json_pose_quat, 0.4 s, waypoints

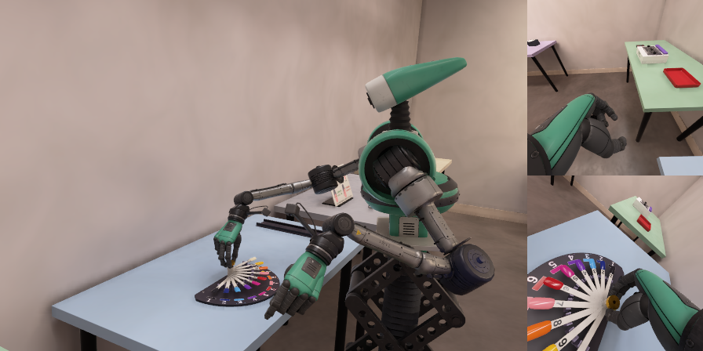R 534 56 75, -1 -1 -100, 22 98 -1, 20, tips 15 29 124, 24 65 125, 7 64 126, -10 40 61, -21 40 55. L 261 582 220, 54 1 -84, 5 -100 2, 21, tips 15 -22 124, 15 -72 125, 7 -44 74, -9 -40 66, -21 -39 60. Base. Camera 65 1428 677, 25 -95 -20, -96 -27 4
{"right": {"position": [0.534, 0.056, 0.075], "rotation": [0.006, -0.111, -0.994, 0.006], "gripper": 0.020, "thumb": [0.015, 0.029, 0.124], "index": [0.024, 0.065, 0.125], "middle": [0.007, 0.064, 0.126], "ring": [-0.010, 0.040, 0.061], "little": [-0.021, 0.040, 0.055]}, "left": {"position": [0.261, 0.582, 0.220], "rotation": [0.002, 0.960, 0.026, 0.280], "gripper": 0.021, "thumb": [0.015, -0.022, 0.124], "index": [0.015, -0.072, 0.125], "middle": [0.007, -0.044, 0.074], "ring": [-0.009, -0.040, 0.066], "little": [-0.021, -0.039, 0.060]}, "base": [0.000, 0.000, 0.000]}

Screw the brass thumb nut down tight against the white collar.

{"right": {"position": [0.533, 0.057, 0.074], "rotation": [0.004, -0.449, -0.894, 0.003], "gripper": 0.006, "thumb": [0.016, 0.043, 0.120], "index": [0.023, 0.057, 0.123], "middle": [0.006, 0.056, 0.122], "ring": [-0.009, 0.041, 0.057], "little": [-0.021, 0.041, 0.052]}, "left": {"position": [0.261, 0.583, 0.220], "gripper": 0.022, "thumb": [0.015, -0.021, 0.124], "ring": [-0.010, -0.040, 0.066]}}
